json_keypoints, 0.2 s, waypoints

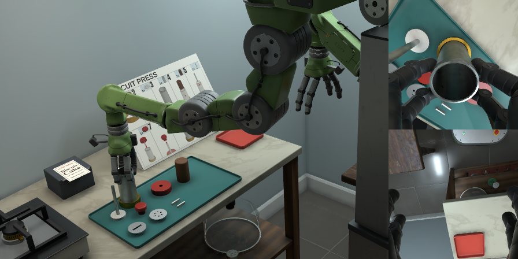R 324 -215 220, 0 0 -100, 0 100 0, 126, tips 18 -74 147, 18 74 147, -18 74 147, -18 -74 147. L 581 355 103, 0 0 -100, 75 -67 0, 39, tips 20 28 146, 18 -27 146, -18 -19 144, -18 21 145. Base. Camera -708 996 947, 73 -51 -45, -61 -78 -10
{"right": {"points": [324.1, -214.9, 340.3, 323.9, -288.0, 220.4, 323.9, -141.9, 220.3], "thumb": [18.4, -73.8, 146.7], "index": [18.4, 73.7, 146.7], "middle": [-18.4, 73.7, 146.7], "ring": [-18.4, -73.6, 146.7]}, "left": {"points": [580.8, 354.3, 223.0, 602.9, 334.8, 102.9, 558.8, 374.3, 103.0], "thumb": [19.8, 28.1, 145.8], "index": [18.4, -27.1, 145.5], "middle": [-18.4, -18.8, 144.2], "ring": [-18.4, 21.3, 144.8]}, "base": [0.0, 0.0, 0.000]}

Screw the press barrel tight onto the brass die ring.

{"right": {"points": [323.7, -215.0, 340.0, 323.6, -288.1, 220.1, 323.6, -142.0, 220.0]}, "left": {"points": [581.0, 354.2, 220.1, 597.6, 339.5, 100.1, 564.4, 369.4, 100.2], "thumb": [18.7, 8.1, 139.8], "index": [18.4, 1.9, 134.5], "middle": [-18.4, 2.2, 136.2], "ring": [-18.4, -2.6, 135.8]}, "base": [-0.1, 0.2, 0.000]}
